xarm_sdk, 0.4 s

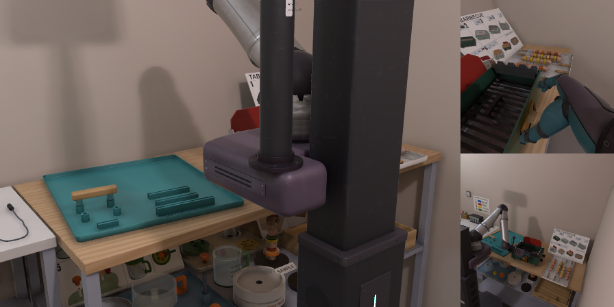R 328 -329 151, 64 3 -77, 7 -100 2, 96, tips 15 -8 124, 24 104 125, 6 104 125, -10 40 66, -21 39 60. Base. Camera -650 665 520, 78 -56 -29, -59 -81 -1
arm.set_servo_cartesian([327.7, -328.9, 151.0, 178.6, -40.0, 5.1])
arm.set_gripper_position(850)
arm.move_thumb(14.7, -8.2, 123.9)
arm.move_index(23.9, 103.8, 124.9)
arm.move_middle(6.2, 103.5, 125.2)
arm.move_ring(-10.0, 40.0, 65.8)
arm.move_little(-21.1, 39.1, 59.6)
base.move(0.0, 0.0, 0.0)

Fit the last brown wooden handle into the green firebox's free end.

arm.set_servo_cartesian([362.2, -283.1, 165.7, 179.8, -32.7, 12.2])
arm.set_gripper_position(474)
arm.move_thumb(14.7, 15.9, 124.4)
arm.move_index(23.4, 80.2, 125.5)
arm.move_middle(6.2, 82.4, 125.2)
arm.move_ring(-10.1, 40.1, 65.1)
arm.move_little(-21.6, 39.1, 59.8)
